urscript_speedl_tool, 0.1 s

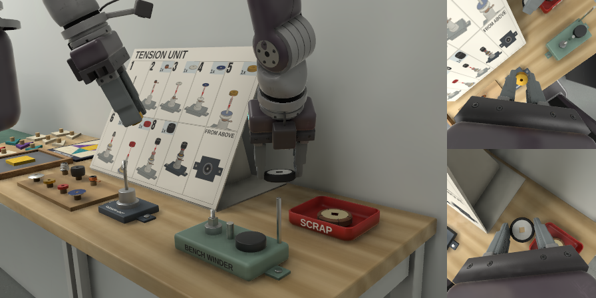R 83 207 713, 2 89 46, 100 -2 0, 50. L -145 107 699, 38 92 13, -4 15 -99, 24. Base. Camera 280, -1 24 97, 100 4 0

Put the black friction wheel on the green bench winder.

speedl(in_tool([-0.086, -0.131, -0.113, 0.47, -0.06, -0.82]), a=5) # right
rq_move(146) # right
speedl(in_tool([0.000, 0.000, 0.000, 0.00, 0.00, 0.00]), a=5) # left
rq_move(255) # left
set_base([0.000, 0.000, 0.00])
